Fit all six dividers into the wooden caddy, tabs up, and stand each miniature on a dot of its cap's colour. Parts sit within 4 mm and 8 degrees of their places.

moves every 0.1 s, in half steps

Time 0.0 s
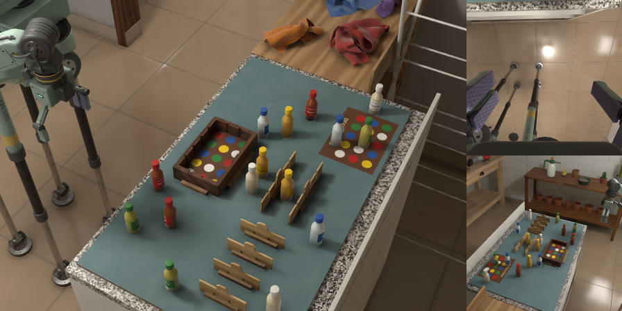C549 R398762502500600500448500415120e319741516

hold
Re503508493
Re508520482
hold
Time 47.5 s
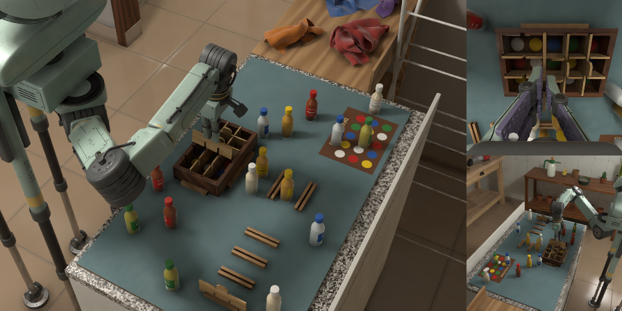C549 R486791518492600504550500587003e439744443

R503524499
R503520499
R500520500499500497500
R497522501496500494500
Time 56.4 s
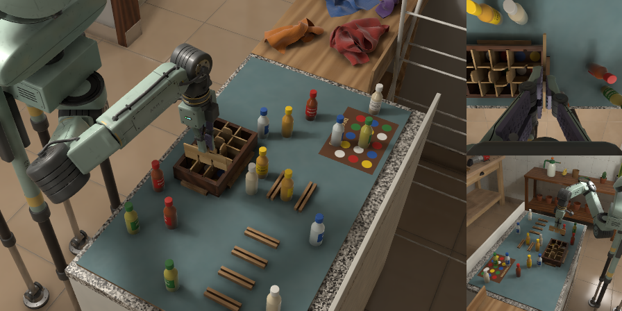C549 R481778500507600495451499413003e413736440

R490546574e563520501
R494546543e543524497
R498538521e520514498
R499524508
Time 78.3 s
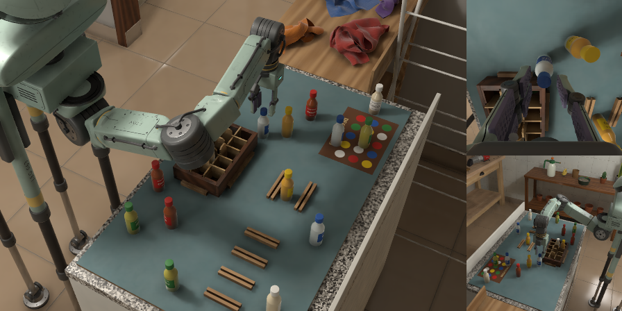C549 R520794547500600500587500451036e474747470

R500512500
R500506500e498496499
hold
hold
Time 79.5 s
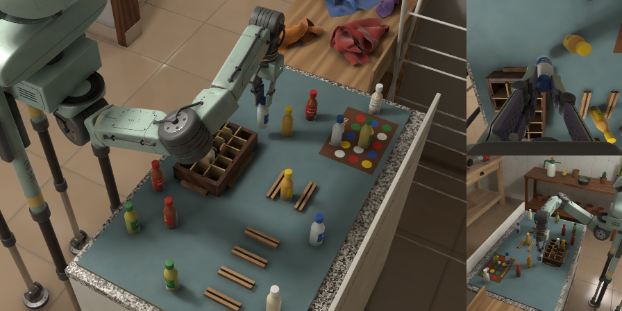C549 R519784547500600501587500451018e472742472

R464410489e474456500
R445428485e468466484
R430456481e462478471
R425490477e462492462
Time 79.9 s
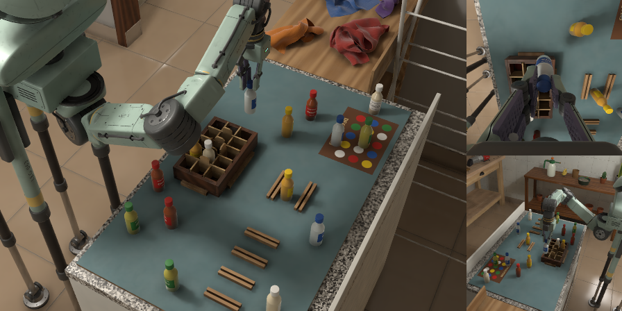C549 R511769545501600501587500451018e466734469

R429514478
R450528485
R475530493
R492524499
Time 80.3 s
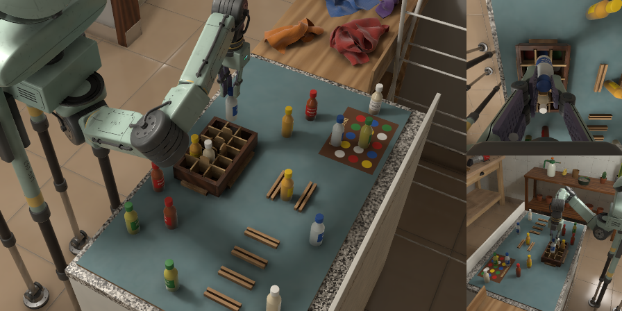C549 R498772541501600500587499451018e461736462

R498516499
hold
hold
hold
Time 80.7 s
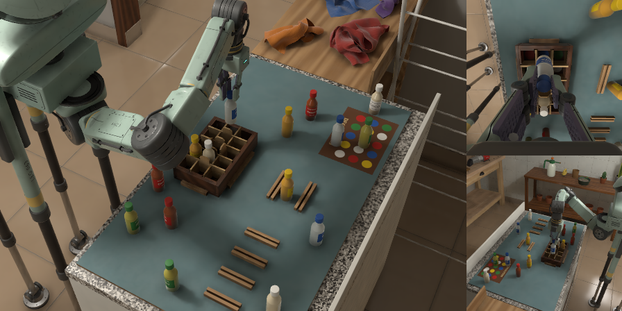C549 R497775541500600500587500451018e461737461

R500516500
R498532499
R499542497e501516492
R501548498e499516491
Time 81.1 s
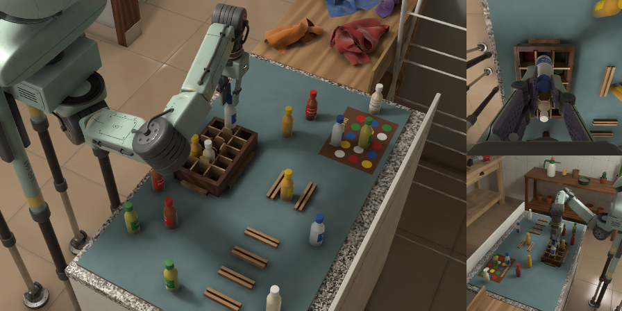C549 R497780541500600500587500451018e461739460

R500552500e504520491
R500550500e505520493
R500542500e505520493
R500532500e502514494
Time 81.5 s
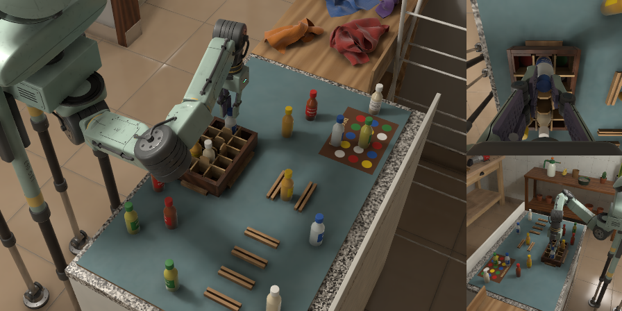C549 R497791541500600500587500451018e462744458

R499518502
R500512500
hold
hold
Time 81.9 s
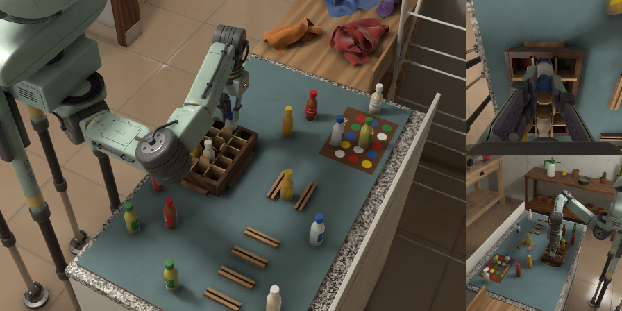C549 R497794541500600500587500451018e462745458

hold
R500500500500500500510
R500500500500500500509
hold
hold
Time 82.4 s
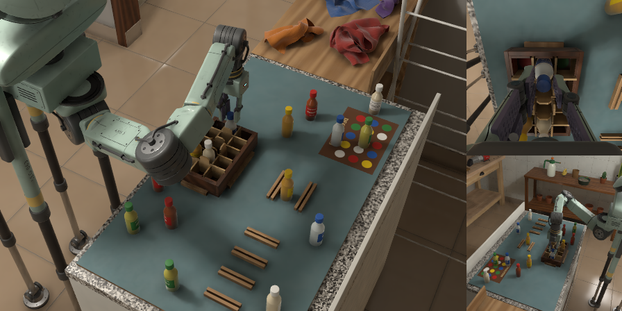C549 R497794541500600500587500451027e462745458

hold
hold
R500490500
R500474500
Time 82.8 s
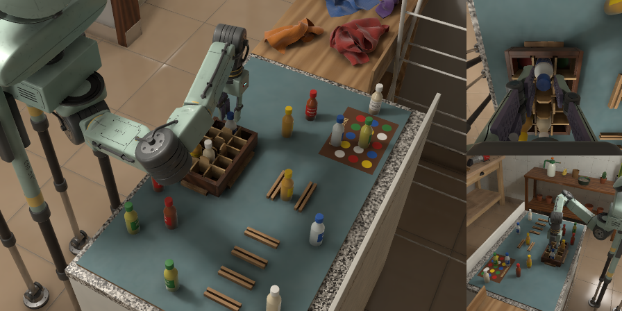C549 R497792541500600500587500451027e462745458

R506460502
R517456505
R540464508500500500509e515482526
R571480513e528490536
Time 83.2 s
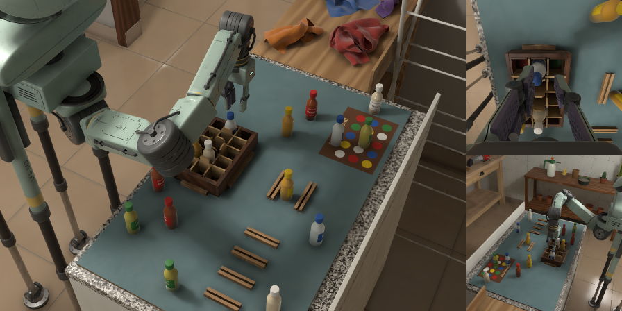C549 R503784542500600500587500451030e463741461

R592492518e540498548
R600500521500500500500e545504552
R600500521e544506554
R602502520e545508558
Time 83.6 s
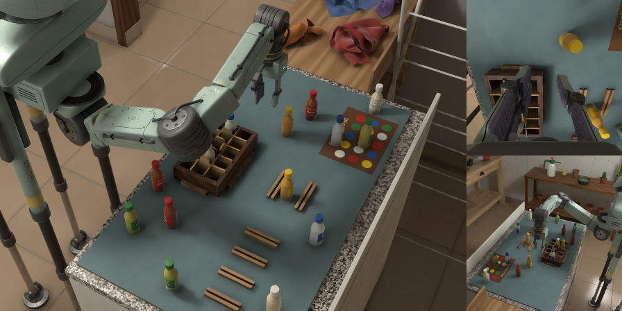C549 R524783546499600500587501451036e473742472

R591510517
R570522515
R544528510
R522526505
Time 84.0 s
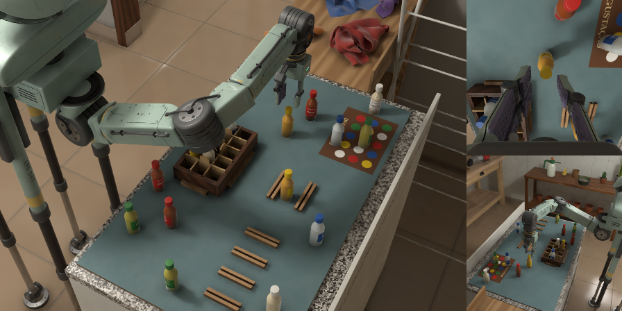C549 R537788548499600500587501450036e480745481

R506518501
hold
hold
R500500500
hold
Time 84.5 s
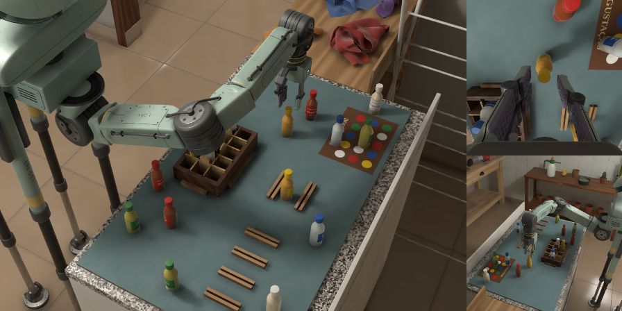C549 R538789548500600500587500450036e480746481

R500510500
R499526497
R499532497e501508494
R500528500
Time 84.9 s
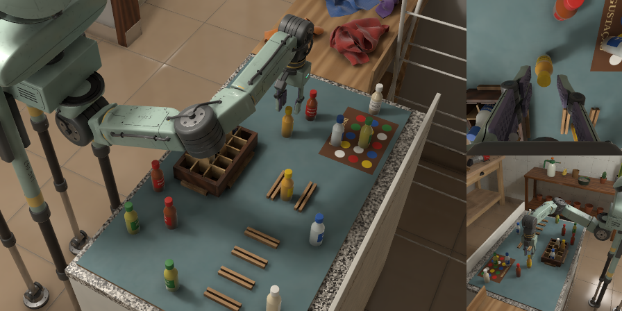C549 R538794548500600500587500450036e480748480

R500516500500500500464
R500510500
hold
hold
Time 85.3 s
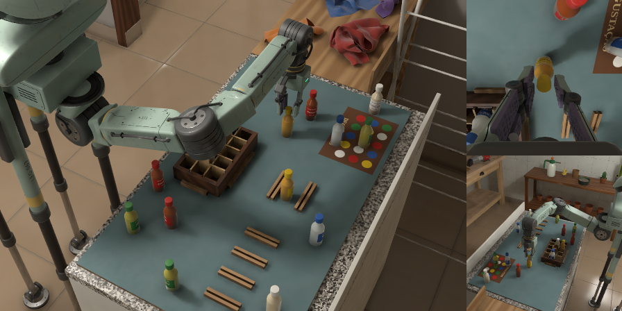C549 R538796548500600500587500450024e480749479

R500500500
hold
hold
hold
hold
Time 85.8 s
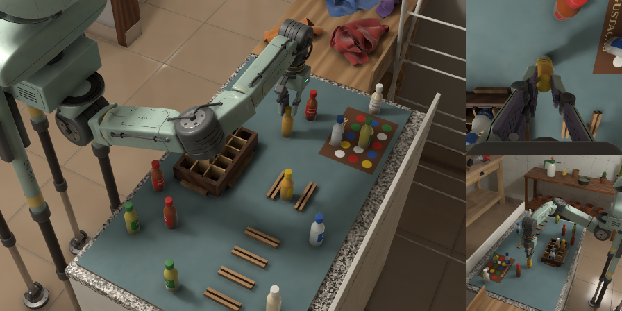C549 R537796548500600500587500450018e480749479

R500482500
R500460500
R496434498
R488418497e487460510
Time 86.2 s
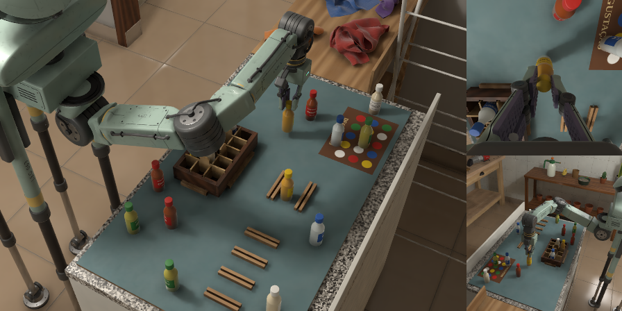C549 R537789548500600500587500450018e480746480

R475408492e481450505
R462406486e474452495
R448418480e468460482
R434428476e462464471
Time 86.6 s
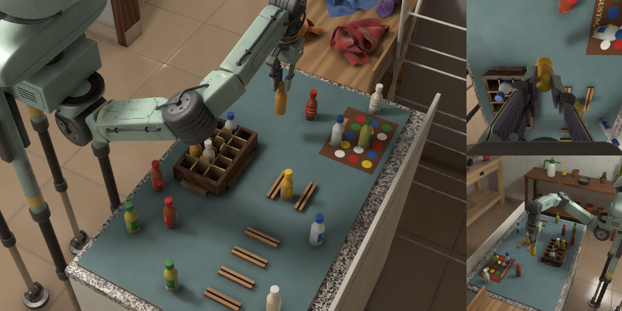C549 R531772546500600501587500450018e474736479

R421450471e457474458
R409466468e450482448
R404484465e447492440
R405496463e447498440
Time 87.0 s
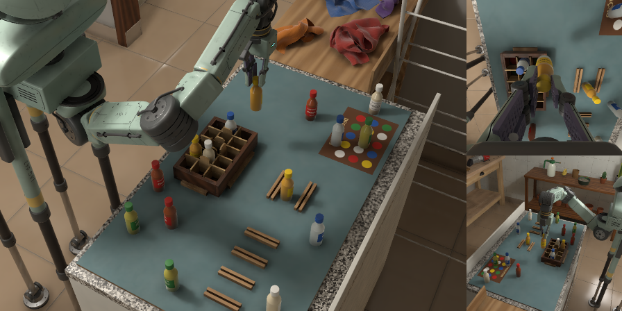C549 R511762539501600500587499450018e464732468

R408504465e449504446
R421508471e456508455
R443512480e470508468
R462514486
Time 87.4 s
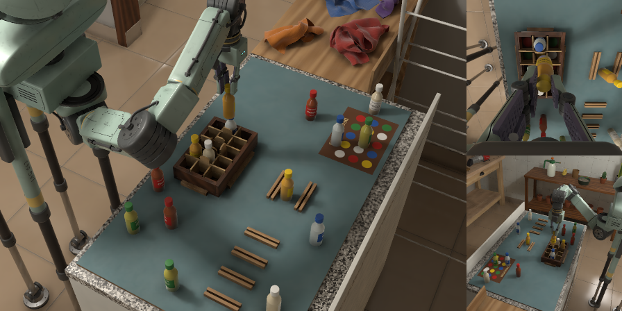C549 R496762533501600500587499450018e454733458

R481514494
R494510498
R500506500
hold
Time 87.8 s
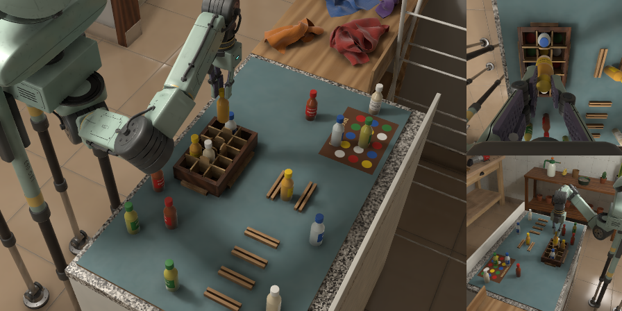C549 R492765532500600500587500450018e453734457

hold
hold
R500518500
R498538499
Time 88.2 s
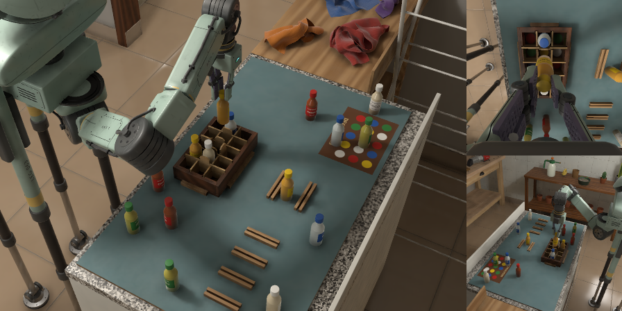C549 R492768532500600500587500450018e453735456

R498556499
R500562500e501524487
R500562500e501524487
R500558500e501524487
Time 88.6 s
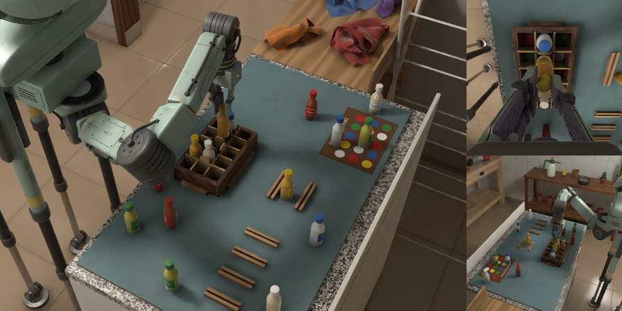C549 R492781532500600500587500451018e454740454

R500554500e502524490
R500552500e502522490
R500544500e503520493
R500536500e502516494
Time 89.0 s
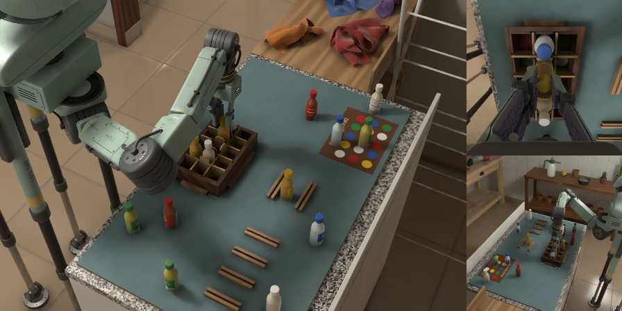C549 R492791532500600500587500450018e454745452

R500524500e502512496
R500514500e501506498
hold
hold
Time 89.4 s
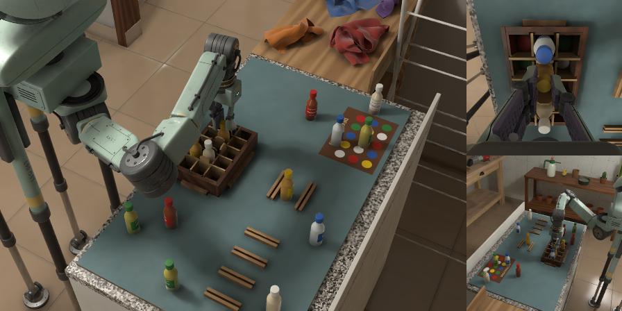C549 R492794532500600500587500450018e455747451

R500500500500500500510
R500500500500500500509
hold
hold
